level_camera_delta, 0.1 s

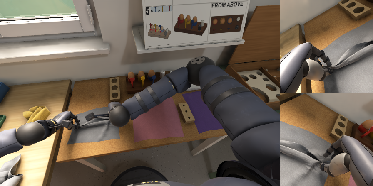R -143 578 294, -20 98 -4, -18 0 98, 8, tips 15 31 125, 15 63 126, 6 44 74, -10 40 66, -22 39 59. L -318 586 252, 21 98 2, 18 -1 -98, 0, tips 17 -37 124, 21 -52 123, 6 -44 74, -10 -40 66, -21 -39 60. Base. Head -10 52. Camera 609, 0 79 62, 100 0 0

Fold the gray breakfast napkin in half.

R500500500500500500501t500499500i500501500m500500500r499500500l501500500 L500501500t501494498i499507497m500500500r500500499l500500500
